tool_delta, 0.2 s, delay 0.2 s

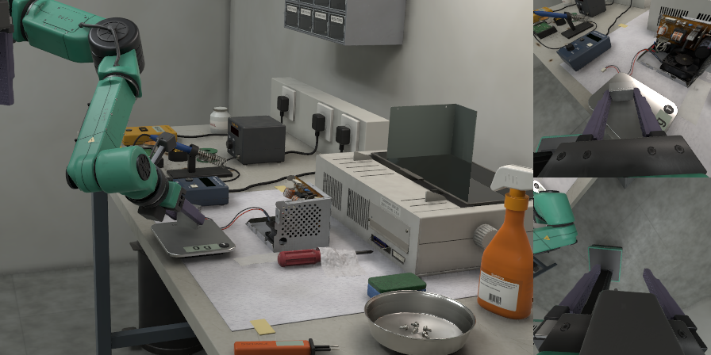R -370 221 1066, 0 100 0, -41 0 -91, 80. L -126 474 1353, 34 57 74, 91 0 -41, 39. Camera 1327, 1 28 96, 100 -3 0

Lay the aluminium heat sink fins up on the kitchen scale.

R500500500 L492500506500500500490
